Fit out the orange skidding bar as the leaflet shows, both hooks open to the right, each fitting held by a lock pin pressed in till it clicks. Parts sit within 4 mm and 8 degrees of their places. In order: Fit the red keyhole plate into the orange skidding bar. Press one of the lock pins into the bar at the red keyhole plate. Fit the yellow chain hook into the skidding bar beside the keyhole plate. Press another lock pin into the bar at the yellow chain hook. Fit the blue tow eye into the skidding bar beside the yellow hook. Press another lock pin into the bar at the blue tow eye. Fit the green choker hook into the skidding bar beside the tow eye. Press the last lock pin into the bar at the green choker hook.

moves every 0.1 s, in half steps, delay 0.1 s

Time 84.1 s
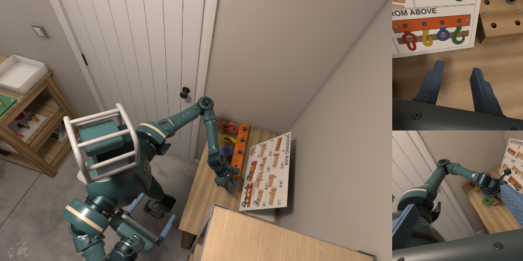C555 R481679298546521586585517451110e449738225 L567776338552575459438500421036e531722432

L534496394494498495500e550498398
L542502398494498495500e540500402
L550504403495498493500e532504403
L556508406495498493500e525512405
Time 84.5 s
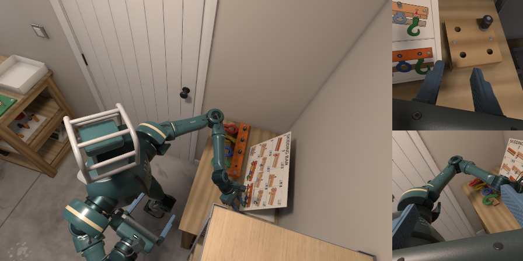C555 R481679297546521586585517451110e449738225 L577776314557571458440500420036e540722411

L559510408495498496500e518510410
L557510414495498496500
L547506432497498495500
L531506453
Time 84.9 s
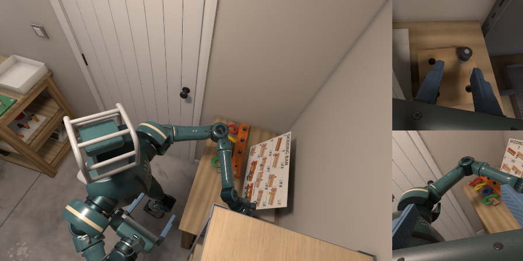C555 R481679297546521586585517451110e449738225 L587777298559568457441500419036e543725393

L517502478
hold
L503500503
hold
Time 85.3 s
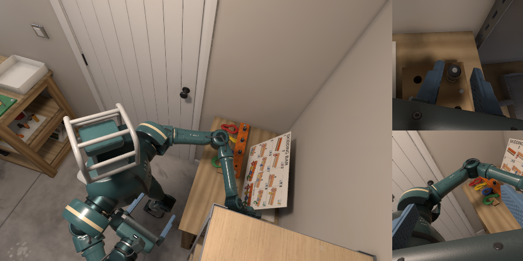C555 R481679297546521586585517451110e449738225 L590778293560567457442500419036e543726389

hold
hold
L511512494
L519526487
L518536486
